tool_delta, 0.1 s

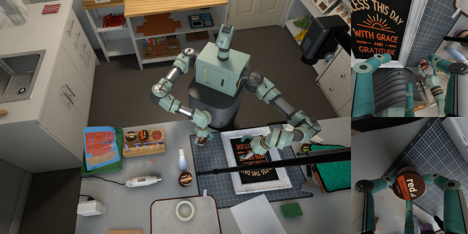R 88 1224 606, 1 100 0, 33 0 -94, 63, tips 0 -39 145, 34 19 144, -35 20 145. L 313 1061 449, -32 93 19, -62 -5 -78, 89, tips 0 52 147, 46 -26 147, -45 -26 147. Base. Camera 1280, -6 84 53, 100 7 0

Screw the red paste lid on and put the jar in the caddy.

R500500504501499492486t500532488i462477481m540477478 L500500500500500500501t500500500i500500500m500500500 B500500500
